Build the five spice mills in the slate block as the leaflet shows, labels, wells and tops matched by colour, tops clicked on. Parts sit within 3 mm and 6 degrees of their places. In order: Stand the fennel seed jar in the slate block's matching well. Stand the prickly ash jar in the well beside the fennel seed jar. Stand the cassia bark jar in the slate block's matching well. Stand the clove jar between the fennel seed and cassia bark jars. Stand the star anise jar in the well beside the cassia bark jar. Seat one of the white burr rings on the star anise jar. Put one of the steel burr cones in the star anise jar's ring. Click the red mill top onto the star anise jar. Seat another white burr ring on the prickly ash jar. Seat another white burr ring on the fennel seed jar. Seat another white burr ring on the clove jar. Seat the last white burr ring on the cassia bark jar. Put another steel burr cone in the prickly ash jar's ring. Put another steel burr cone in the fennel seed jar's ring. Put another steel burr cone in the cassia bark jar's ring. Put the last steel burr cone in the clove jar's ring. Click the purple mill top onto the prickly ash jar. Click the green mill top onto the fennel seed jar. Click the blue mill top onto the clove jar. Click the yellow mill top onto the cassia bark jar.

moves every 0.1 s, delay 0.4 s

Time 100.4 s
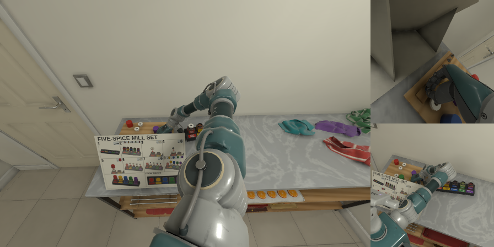C545 R469664372499600500406499466003t515537624i524554625m506556625r490541557l478542551e539560349 E430545

R507475506501503499500
R512477510501507497500m500493497
R515481513502512496500i498495498
R515486515502515495500
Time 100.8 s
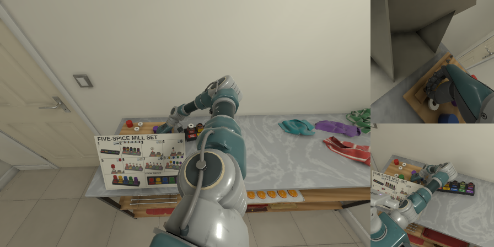C545 R469658373499600499406499466003t516537624i524554625m506556625r490543556l478542551e542558348 E430545

R518487518503517494500
R520485521503517494500e514495494
R521484522503518495500
R521484521503518495500
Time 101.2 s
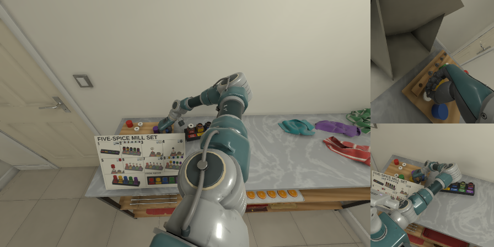C545 R475651379504600502402504481003t516537624i523554625m506556625r490543556l478542551e549554345 E430545

R521485520503517494500
R519486518503517494500
R518488516503518494500
R518489514503518494500
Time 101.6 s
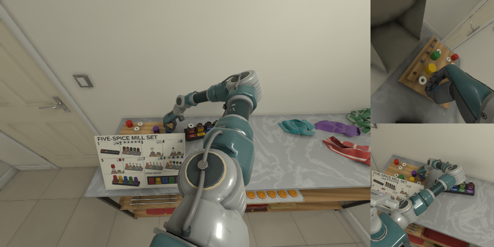C545 R483645388511599503401511505003t516537624i523554625m506556625r490543556l478542551e555551342 E430545

R518490512503518496500
R518491510503517498500
R518493507503517502500
R517494504503517505500
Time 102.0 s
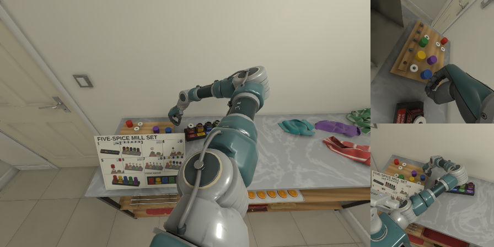C545 R491640396520598503407518530003t516537624i523554625m506556625r490543556l478542551e558547341 E430545

R518496501503517506500
R517497499503517506500
R515499496503518506500
R513500494504518506500
